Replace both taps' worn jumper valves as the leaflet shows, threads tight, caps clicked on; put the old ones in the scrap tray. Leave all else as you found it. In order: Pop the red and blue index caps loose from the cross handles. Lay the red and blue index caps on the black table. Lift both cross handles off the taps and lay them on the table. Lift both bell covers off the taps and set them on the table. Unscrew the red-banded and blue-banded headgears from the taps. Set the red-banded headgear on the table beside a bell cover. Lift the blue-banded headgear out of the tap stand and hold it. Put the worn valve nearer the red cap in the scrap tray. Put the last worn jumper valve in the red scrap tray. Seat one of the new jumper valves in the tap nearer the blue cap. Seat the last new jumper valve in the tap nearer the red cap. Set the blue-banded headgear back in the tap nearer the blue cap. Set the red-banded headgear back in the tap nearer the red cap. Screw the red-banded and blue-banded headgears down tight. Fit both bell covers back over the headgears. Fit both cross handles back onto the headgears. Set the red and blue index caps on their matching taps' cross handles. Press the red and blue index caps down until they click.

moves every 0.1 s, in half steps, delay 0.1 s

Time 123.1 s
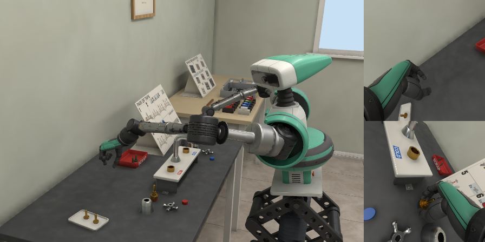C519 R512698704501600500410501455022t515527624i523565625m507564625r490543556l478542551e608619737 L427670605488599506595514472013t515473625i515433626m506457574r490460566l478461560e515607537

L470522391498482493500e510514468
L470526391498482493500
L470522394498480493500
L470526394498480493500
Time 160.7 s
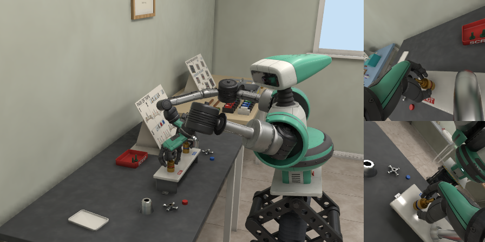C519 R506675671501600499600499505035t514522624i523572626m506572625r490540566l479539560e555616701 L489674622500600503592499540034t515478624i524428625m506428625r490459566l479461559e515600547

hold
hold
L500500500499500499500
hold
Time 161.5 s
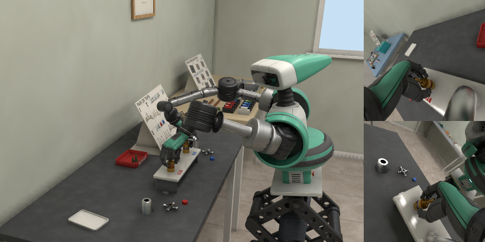C519 R506675671501600500598499519029t515525624i523568626m506570625r490540566l479539560e554614699 L489674622500600502585499553030t515475624i524430625m506431625r490459566l479461559e514600553

R500500500501508501500t500504500m500495500 L501500499500506500500t500496500i500503500m500500499
R500500500501512501500t501511497i499493498m500495498 L501500499500510500500i500499500m500502499
R500500500500526500500t503528489i498484495m500486494r500500497l500500498 L500500500500526500500t502480494i499509498m500512496r500500498l500500499
R500500500500562500500t504533485i498481494m500484492 L500500500500562500500t504464484i498519494m499520492r500500497l500500497e511496444
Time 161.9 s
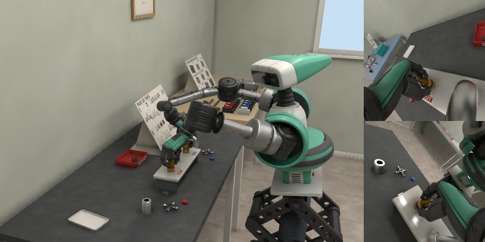C519 R506675671501600501599499510023t515529624i523566625m506567625r490540566l479539560e554614699 L490674622500600502589499545025t515472624i524432625m506432625r490459566l479461559e514600552

R503500500500592500500t504533486i498481494m499483493r500500497l501500497e521508539 L500500497500592500500t506455475i497524491m499524489l501500497
R503500500500604500500t504533485m499482492r500500497 L500500497500606500500t505456476i497522491r500500497
R501500499499606501500t505536483i496480493m499481492l501501498e545500563 L500500497500608500500i496522491m498524489r500500497l501499498e529520398
R501500499499606501500i496481493r500500497l500500498 L500500497501604499500t504460479i496520492m497522490l500500498
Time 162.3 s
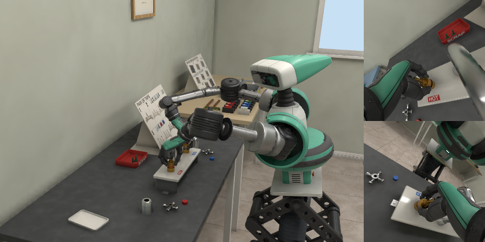C519 R506675671501600502584500446021t515530624i525564625m506567625r490540561l479539556e558616706 L490674622501600501598499479020t516470624i524435625m508434625r490460562l479461556e518601536

R501500499497600500500t505534484i497482493m499482492l500500498e563494567 L498500496501600499500t502466484i497517494m501519492r500500497l500500498e528522431
R501500499497590500500t503528489i498485495m499486495r500501497l500500498 L497500494503590500500t499472488i499515495m506514494l500500498
R500500497500582500500t503527490l500501498 L498502496503582500500t497475490i499514496m503514495r500500497l500499498
R500500497500576500500t503523492i498488497m499489496r500501498l500501498e557492542 L499500499501576499500t496479492i498511497m502512496l500499498
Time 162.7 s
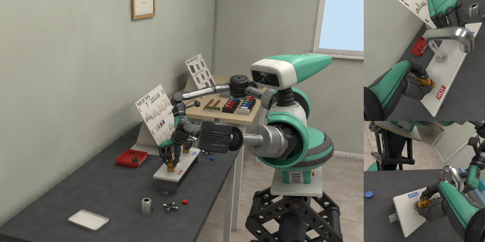C519 R506676671502600501528501404021t515529624i524564625m507566625r490541558l479540554e571615720 L490674621501600500560500420019t519469624i524435625m505434625r491460559l479460553e523605522

R499500499499574501500t502517495i498491498m499492497r500501498l500501498 L499500499501574499500t495482493i498509497m501511496r499499498e494538495
R499500499499574501500t502515496i499493498m500494498 L497500500501574499500t496483495i498508498m501510497l500499499e487558499
R499500499499578501500r500501499l500501499 L497500500501578499500m500511496l500499499e481566512
R499502499500584500500t502515496r499502499e552464515 L497500500501584499500t499477492i498510497m500513495r500499499
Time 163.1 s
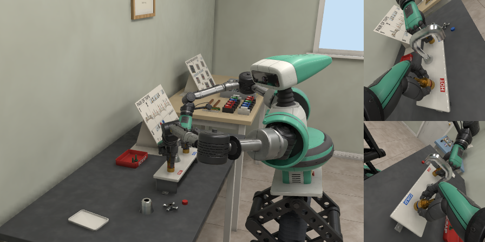C519 R507676671502600501472501404022t515528624i524564625m506566625r490542556l478541551e583612728 L490674621501600500509500400021t515471624i525435625m506433626r490459557l478459552e522614520

R499502499500586500500t502519494i498491497m499492497 L497500500501586499500
R499500499499578501500t503525491i498489496m499489496 L496500502500580500500t500478492i498509497r500498499
R499500499499570501500t504530489i497487496m499487495e514442485 L497500503500570500500
R499502499500566500500t505533486i497485495m500486494e505448483 L497500503500566500500
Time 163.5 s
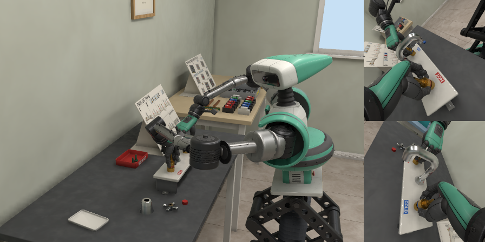C519 R506676671501600500422501437021t515528624i524564625m506566625r490543556l478542551e591604730 L489674621500600500451500413021t515471624i525436625m506433626r490457556l478458551e517621529

R499502499501566499500m500486494e497482492 L497500503499568499500t500476491i497510497m500513495
R499502499501568499500t504532487i498485495e490512502 L497500503499570499500
R497500500500572500500t504530488m499487495e480530504 L497500506500572500500
R497500500500584500500t504528489i498486495 L497500506499582501500e485494584
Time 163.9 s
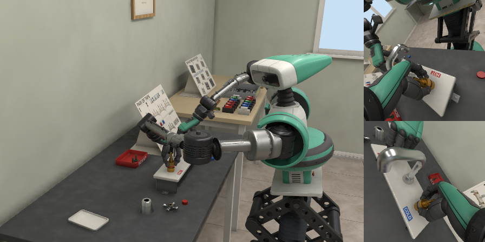C519 R506676671501600501403502476021t515529624i523564625m506566625r490543556l478542551e591599728 L489674620501600500418501443021t516470624i524435625m506434625r490457556l478458551e512623541

R497500500500598500500t505526490i498488496m500488495 L497500506499598501500
R497500500500606500500t505524491m501489495 L499500504499606501500e494490595
R497500500501610499500t504523492i499489497m500489496 L499500504499608501500e500476585
R497500500501610499500 L499500504499608501500e506458576
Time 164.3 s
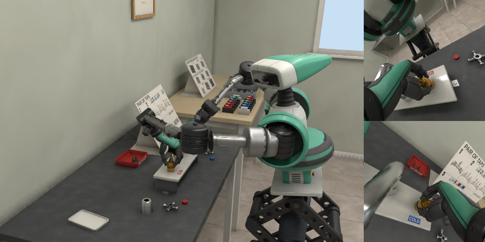C519 R506676671500600499415501552021t515529624i523564625m506566625r490543556l478542551e581599723 L488674621500600501402500518021t516470624i524435625m506433625r490457556l478458551e510622559

R499500499501608499500m500490496 L499500504497606500500t498476491i498512496m500514494e511456559
R500500500503576497500 L500500503496576502500
R501500499503534497500 L500500503497534503500
Rt505522492 L501498501499508501500t499475490
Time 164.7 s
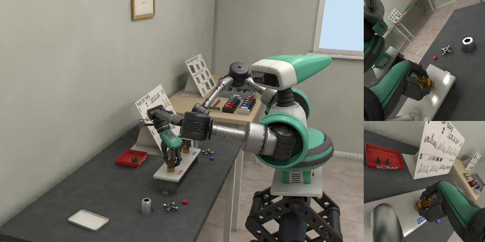C519 R506676671500600500462500592021t514529624i524564625m506567625r490543556l478542551e567598710 L488675621500600501432500573020t515470624i524436625m505433625r490457556l478458551e511615571

Rt505521493 Lt499474490m500516494
Rt504514496i498493498m499493498 Lt500476491m500514495
R500498500499498499500t501506499i499497499m500497499 L500498500499498501500t499489497i499505499m500507498
R501498501500496500500t499500500i501500500m501500500 L500498500499496501500t500501500i500499500m501500500
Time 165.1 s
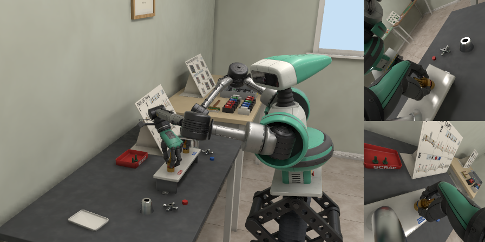C519 R506675671500600501463499593022t515529624i524565625m506567625r490543556l478542551e566598709 L488674621500600500432500574021t515470624i524436625m505433625r490457556l478458551e511615571

R501498501500490500500t499499500i500501500m501501500 L500498500500490500500t500501500m500499500
R500498500500482500500t499499500i500501500m500502500 L500498500500482500500t500501500i500498500m500498500
R500498500500454500500t499499500i500502500m500502500 L500498500500452500500t500501500i500498500e498504487
R501500501500418500500t500497500i500503500m500504500 L500500500499418501500t500503500i500497500m500497500
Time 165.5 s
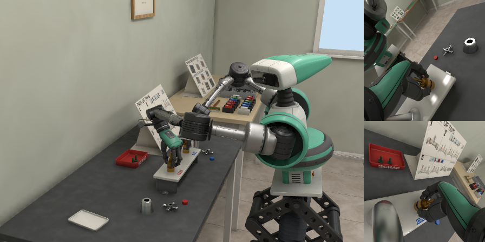C519 R506675671500600501456500590026t515526624i524566626m507568625r490543556l478542551e567598711 L488674621500600500427500568025t515472624i525433625m505431626r490457556l478458551e511615570

R504500501500398500500t500495500i500505500m500504500r500498504l501498502e573504565 L501500499499398501500t500505500i499495500m500496499r500502503l500501504e494508448
R504500501500394500500m500502500l500499503 L503500500500394500500i499496500m501497499r500503504l500501503
R503500500500394500500t500498500r500498507l501498506e580520558 L503498497503394500500i499498500m501500499r500501505l501502506e499502412
R500500500499396501500m500499500r500500504 L503498497503396500500m501502500r500501503l500500503
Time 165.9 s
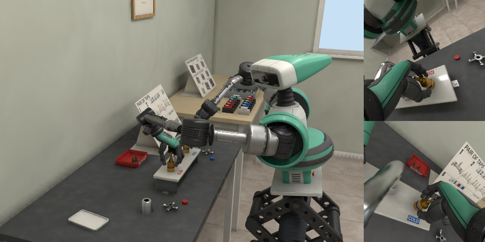C519 R506676671502600501406501533035t515522624i524571626m507572625r490541559l478540554e581600723 L488674621500600499400500496034t515477624i524428625m506427625r490459559l478460554e510617561

R500498500497404500500t500501500r500500502l500500502 L503498497500404500500i500501500l500500503e513492409
R500498503497416500500r500500502l500500502 L503498497501416499500r500500502l500500502
R500498503499424501500 L501498499503424500500r500500502e520488428
R499498501499426501500r500500502l501499502e508536512 L501498499501426501500r500500502
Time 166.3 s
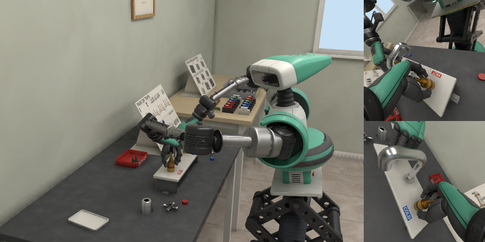C519 R506676671502600501406502466034t515522624i524572626m507572625r490541563l478539558e592604730 L489674621501600500425500434033t515477624i524429625m507429625r490460563l478460558e512616542

R499498501499426501500r500500502l501500501e501560514 L503500497500426500500r500500502l501500501
R500502503497426500500e485574508 L503502497500426500500r500500502
R500500503497420500500r500499501e476568500 L500498500501420501500r500500502
R500502500500414500500 L501500499501414501500l500501501
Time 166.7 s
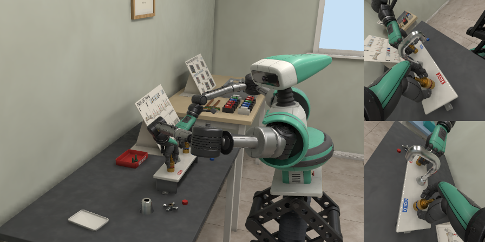C519 R506676671502600501439502421034t515522624i524572626m507572625r490541566l479539559e591615733 L489674621501600500472500404033t515477624i524429625m507429625r490460565l479460559e518612529

R499498499500416500500 L501498499501416501500
R499498499500424500500 L503498500500426500500e524444489
R500500500500430500500 L503498500500432500500e517448502
R500500500500432500500 L501500501500432500500e510470501
